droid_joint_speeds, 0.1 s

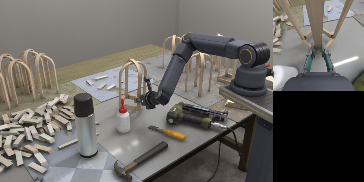R joints -1 92 49 113 18 -96 138, 538 241 95, 90 1 -44, 0 -100 -3, 16. Camera -546 820 736, 80 -42 -44, -47 -88 -1

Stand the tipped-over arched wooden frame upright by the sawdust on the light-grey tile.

[-0.07, 0.03, -0.04, -0.04, -0.02, -0.04, -0.04, 1.00]
